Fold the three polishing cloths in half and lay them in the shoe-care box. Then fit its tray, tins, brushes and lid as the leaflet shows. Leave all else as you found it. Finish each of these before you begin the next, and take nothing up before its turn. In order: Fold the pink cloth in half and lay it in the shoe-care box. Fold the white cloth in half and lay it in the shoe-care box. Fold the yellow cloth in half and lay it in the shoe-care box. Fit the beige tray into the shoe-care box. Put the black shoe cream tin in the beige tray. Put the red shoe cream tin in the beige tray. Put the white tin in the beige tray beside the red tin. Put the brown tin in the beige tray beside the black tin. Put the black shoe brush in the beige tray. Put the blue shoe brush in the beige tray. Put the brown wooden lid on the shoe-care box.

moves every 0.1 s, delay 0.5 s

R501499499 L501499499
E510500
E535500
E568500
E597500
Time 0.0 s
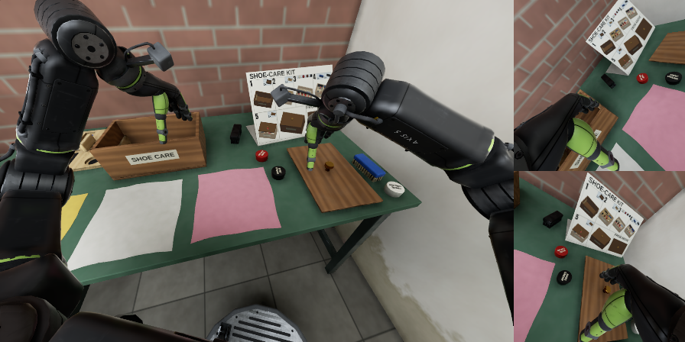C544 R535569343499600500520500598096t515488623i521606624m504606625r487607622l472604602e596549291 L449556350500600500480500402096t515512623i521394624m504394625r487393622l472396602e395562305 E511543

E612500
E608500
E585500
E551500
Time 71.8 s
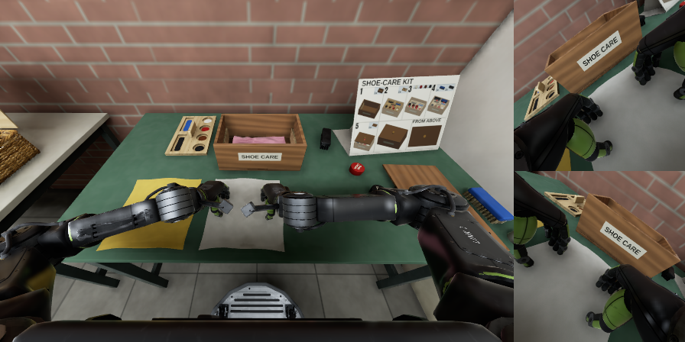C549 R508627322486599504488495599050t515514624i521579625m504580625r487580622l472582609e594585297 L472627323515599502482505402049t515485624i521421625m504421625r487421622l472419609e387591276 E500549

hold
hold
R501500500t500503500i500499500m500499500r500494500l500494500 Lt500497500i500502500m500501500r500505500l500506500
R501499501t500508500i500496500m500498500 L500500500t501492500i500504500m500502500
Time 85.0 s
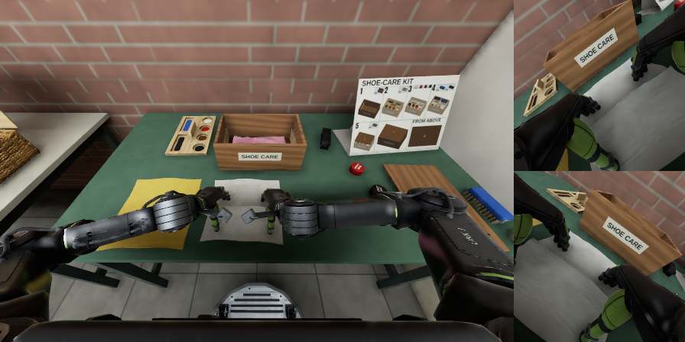C549 R508629318486599502488496599096t515486623i521600626m504599626r487600622l472599605e594586296 L472628318515599501482504402096t515513623i521401625m504402626r488401621l472401605e386591274 E500549

R500499499500499500500t500499500 Lt500496502
Lt500496502
R501499499500500500500 Lm500499500
Rt500501500i500499500m500499499r501498500l499503499 Lt500496502i500501501m500501500r500502500l499498499
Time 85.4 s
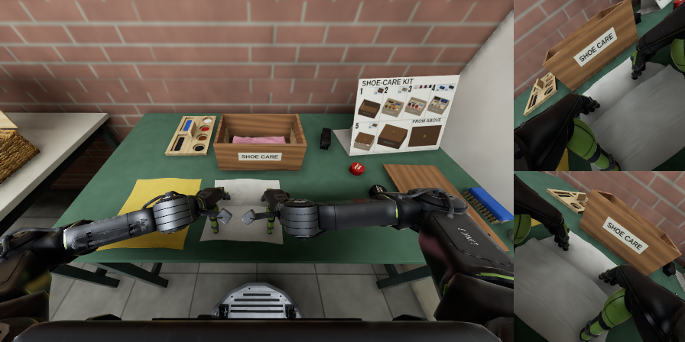C549 R508629317486599502488496599096t515490624i521602625m504604626r487605622l473602604e595586296 L472629317514599501482503402096t515516622i521396625m504397625r488396621l472399604e386591274 E500549

R500494498503501500500 L500495499502500500500i500501500m500501500r500501500l499497499e498496501
R499487498507501501500t500502501m500499500r500499500l499499500 L500489498505499499500i500502501r500502500l499500500
R499484500507501501500t500508501i500498500m500494500r500496500l500498501 L500485500505499499500t499494501i500504500m500505500r500505500l500504502
R500485503t500509501i500499499m500493500r500495500 L500485503t499493501i500503500m500506500r500507500l500503501
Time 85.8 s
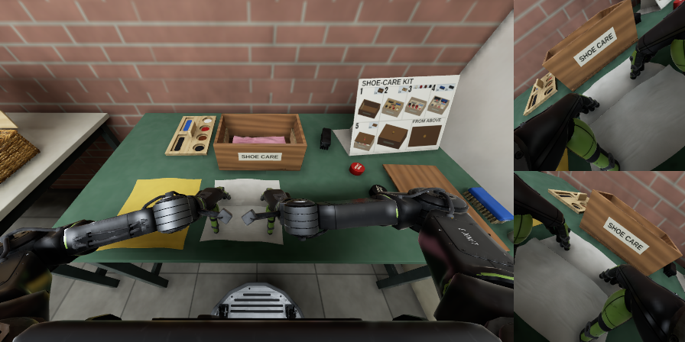C549 R508629317486599502488496599096t515489623i521604625m504605626r487606622l473600604e595586296 L472629317514599501482503402096t515514622i521395625m504395625r487394621l473400604e386592274 E500549

R501489508t500513500i500494499m500488500r500489500l500495503 L501488510t500487501i500511500m500512500r500512500l501506503
R501495511t500511500m500487500r500489500 L501494515t500488500i500511500m500512500r500512500l501506503
R501499511t500511500i500496498m500488500r500489500l500493503 L501499515t500491500i500510500m500512500r500512500l501514504
R501503508t500514500i500493499m500488500r500489500l501490503 L501502510t500491500i500510500m500512500r500512500l500509502
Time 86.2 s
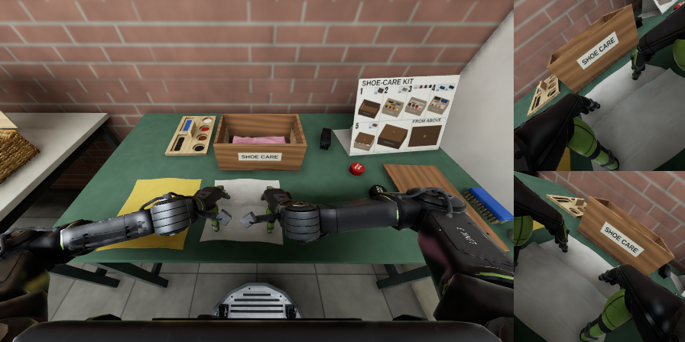C549 R508625317485599508489490599096t515490624i521599626m504604625r488605622l472601604e594586296 L472626317515599505483507402096t516510624i521399626m504396625r488396621l472399604e386591274 E500549

R501506505t500513500i500490500m500488500r500489500l501491502 L500505506t500490500i500511500m500512500r500512500l500513501
R500508502t500511500i500489500m500488500r500489500l500485501 L500508503t500491500i500510500m500512500r500512500l500511500
R500508501t500503500i500489500m500495500r500488500l500487500 L500508501t500492500i500510500m500507500r500505500l500510500
R500508500t500501500i500489500m500495500r500495500l500490500 L501507499t500492500i500506500m500505500r500505500l500504500
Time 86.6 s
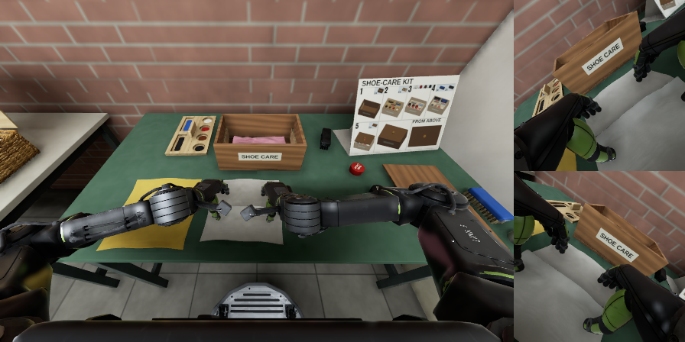C549 R508622321485598509489489599070t515505624i521592626m504590625r488592622l472596606e594584297 L472622322515599506483508402071t515496625i521411626m504409625r488410621l473406608e386589276 E500549

R500507500t500502500i500495500r500495500 L500506499t500500499i500503499m500501499l500502500
R500506499i500496500 L500505499t500495499i500505499m500505500
Ri500498500 L500503499t500498500i500502500m500501500
R501501499t500507499i500494499m500498500r500496500l500496500 L501501499t500493499i500504500m500501500r500503500l500504500
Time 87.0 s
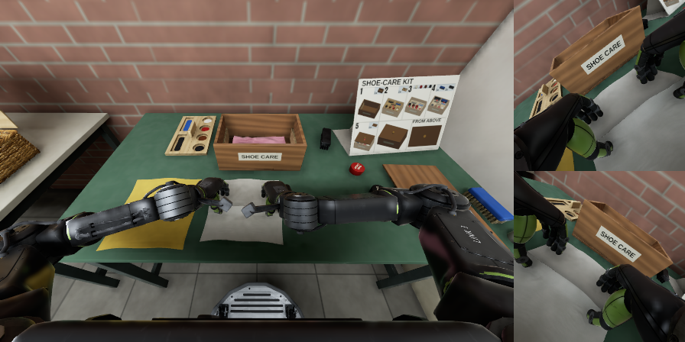C549 R508625323485598509489489599043t515519625i521581626m504575625r488579622l473581609e595584297 L472625325515599506483508402047t515485625i521423626m504424625r488425622l473423609e387590276 E500549

Rt500501500i500499500m500499500r500500499l500499500 Lt500499500i500499500m500501500r500501500l500501500
Rr500501500 Lt500497500i500498500m500501500r500499500l500499500
Rm500501500r500502500l500502500
Lm500499500r500499500
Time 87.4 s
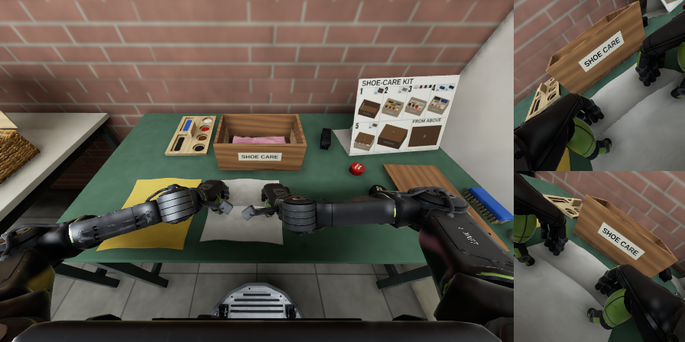C549 R508628324485598510489489599036t515521625i521572626m504572625r488572622l473574609e595586296 L472628325515599506483509402037t515481624i521430625m504428625r488428621l473426609e387591275 E500549

Rt499501500i500499500m500499500r500498500l500499500 Lt500497500i500501500m500501500r500501500l500501500
Rt500504499i500497499m500499500r500493500l500494500 L500501500t500496500r500506500l500506500
R501500501t500508499i500495499m500498500 L500501501t501491499i500504500m500502500r500506500
R501500502t500511498i500495499m500498499l500495500 L500501502t500496499i500501500m500501500r500505500
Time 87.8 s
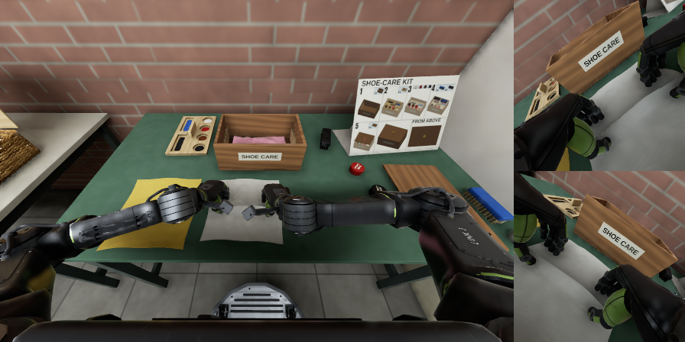C549 R508628324485598509489489599033t516523624i521570626m504571625r488572622l473573609e595586296 L472628325515599506483508402035t515479624i521429625m504429625r488428622l473427609e387591276 E500549

R500500503t500510498i500496499m500498499 L500501503t501492499i500503500m500502500r500503500l500502500
R500500503t500506499i500497500m500497500r500498500l500497500 L501501503t500498500i500501500m500501500r500502500l500502500
R500499502t500496501i500502501m500501501r500499500l500499500 L500501503t500493499i500503500
R500499502t500499501i500500501m500500501r500498500l500499500 L500501503t500499500i500504500m500505500r500501500
R500499502t499495501i500502500r500498500l500498500 L500501503t500499500
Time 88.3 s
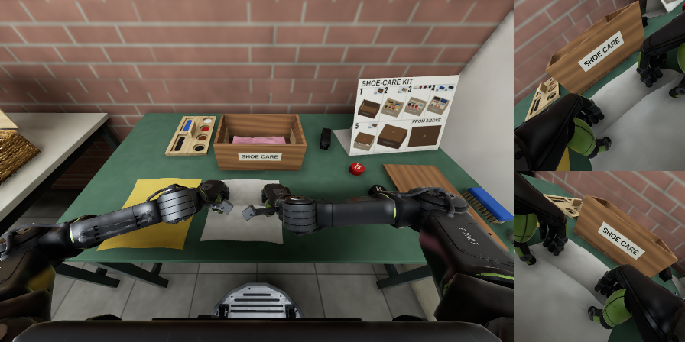C549 R508628324485598509489489599029t516525624i521568625m504570625r488566622l472569609e595586296 L472628325515599506483508402033t515479625i521430625m504430625r488433622l472431609e387591276 E500549

R500500502t500501500i500498500m500498500 L500501504t500497500i500501500m500499500r500503500l500503500
R501500504t500499501m500495500r500501500l500501500 L500501504t500491499i500502500m500499500r500503500l500504500
R501500505t500502500i500499500m500499500r500499500l500499500 L500502505t500496499i500501500m500501500r500502500l500502500
R501500505t500507498i500497499m500499499 L500502506t500492498i500502499r500503500l500503500
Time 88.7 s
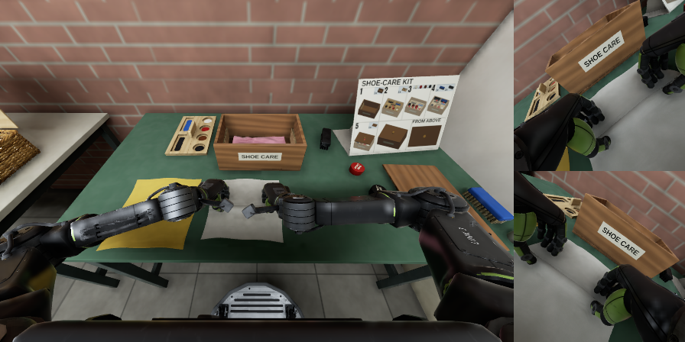C549 R508629325485598509489489599017t516534623i521564625m504568625r488564622l472566609e595586296 L472628326515599505483508402030t515477625i521433625m504432625r488436622l472433609e387591276 E500549

R500501504t500513497i500495499m500498499r500497500l500497500 L500501505t500497500i499500500m500499500r500499500l500498500
R500500502i500495499 Lt500491499i500502500m500499500r500502500l500502500
Lt500488498i500504499m500501499
Rt499491502i500504501m500500501r500504500l500504500 Lt500485497i500505499m500503499
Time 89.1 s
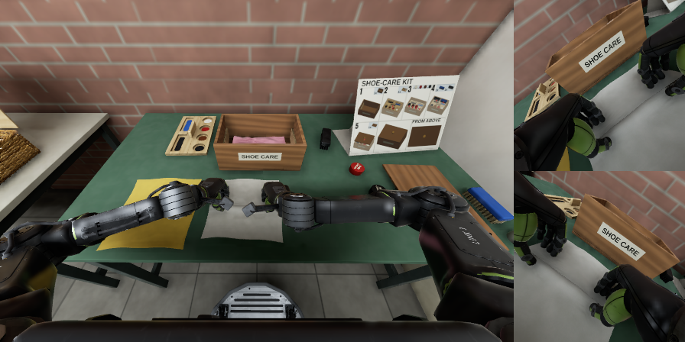C549 R508628326485598509489489599020t515530624i521564625m504566625r488562622l472564609e595585296 L472628328515599505483508402029t515479625i521436625m504433625r488438622l472436609e388591277 E500549

Rt499489503m500500501r500504500 Lt499499500i500499500m500499500r500497500l500497500
Lt500500501i500499500m500500501r500501500l500501500
Lt499505502i500496501m500500501r500496500l500496500
Rt500494501i500501500m500501500r500501500 Li500497501
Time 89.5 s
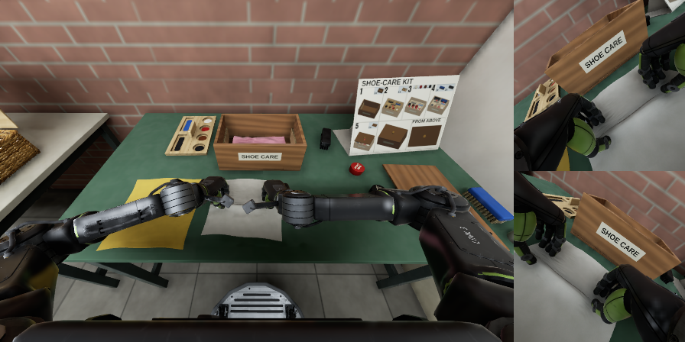C549 R508629328485598509489489599007t516540622i521560624m504564624r488560622l472562609e595585296 L472628329515599505483508402026t516477625i521437625m504434625r488439622l472437610e388591277 E500549

R501497498t500493501 Lt500505502m500501500
R501493498t500492501r500501500l500501500 Lt500505501
R500490498t500491501i500503500m500503500r500503500l500504500
R500489497t500497500m500503500r500503500 Lt500506501
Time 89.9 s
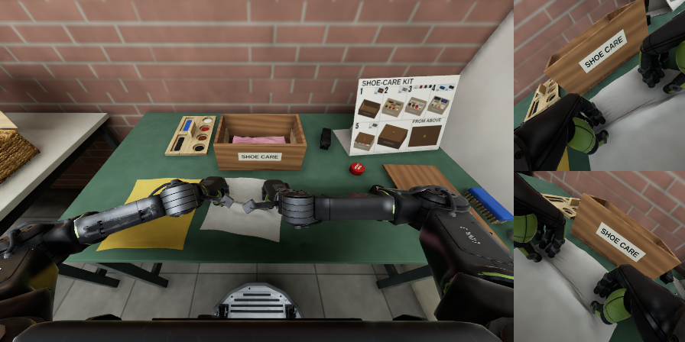C549 R508628328485598510489489599014t515534624i521563625m504563625r488564622l472566609e595585296 L472628329515599506483508402014t515467623i521440625m504435625r488439622l472437610e388591276 E500549

R500493495t500500499
R500498494
R500503495t500502500 Lt499506501
R500507497
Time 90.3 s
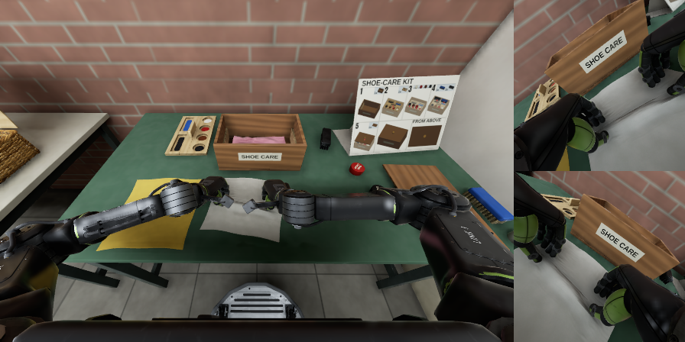C549 R508627327485598509489489599021t515528624i521564625m504564625r488565622l472566609e595584296 L472628329515599506483509402016t515467624i521437625m504436625r488436622l472435610e388591276 E500549

R500508499
R500506499
R500504499 Lt499506501
hold
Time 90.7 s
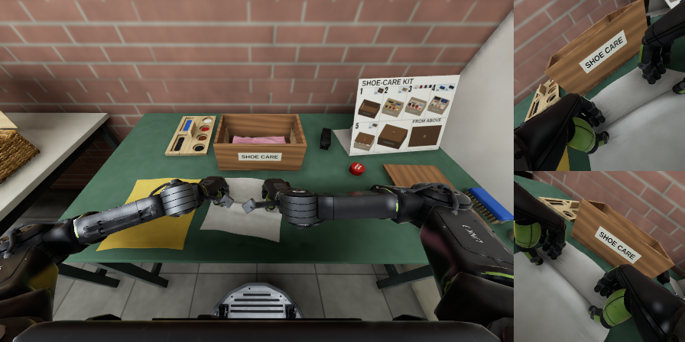C549 R508625326485598510489489599026t515526624i521567625m504567625r488567622l472570609e595584297 L472628329515599506483509402017t515469624i521437625m504436625r488436622l472434610e388591276 E500549

R501501501
R501501503t500499500
R501501504
R501501505501500500500
